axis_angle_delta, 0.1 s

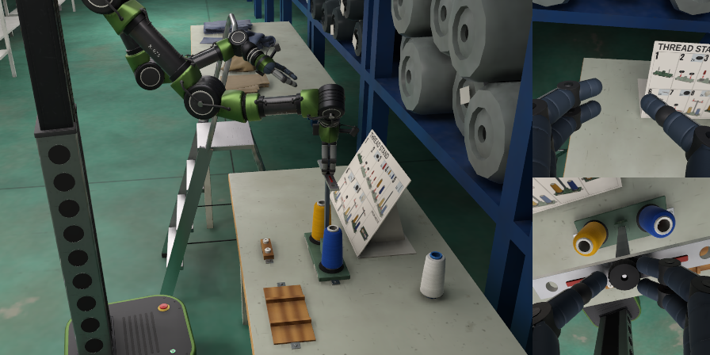R 643 -391 1055, 0 0 -100, -32 -95 0, 27, tips 0 -22 145, 12 22 147, -12 22 146. L 697 113 1163, 80 -18 -57, -22 -98 0, 36, tips 0 27 146, 12 -26 146, -12 -26 147. Base. Camera 44 -1885 1802, 24 87 -44, 96 -27 -2

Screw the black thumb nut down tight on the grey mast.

right position: -0.1 0.0 0.0; rotation: 0.14 0.01 0.99 1.1; gripper: 2.9; thumb: 0.0 -0.2 0.0; index: 0.0 0.0 0.0; middle: 0.0 0.0 0.0
left position: 0.0 0.0 0.0; rotation: -0.65 -0.76 -0.05 0.1; gripper: 3.6; thumb: 0.0 0.0 0.0; index: 0.0 0.0 0.0; middle: 0.0 0.0 0.0
base: 0.0 0.0 0.0
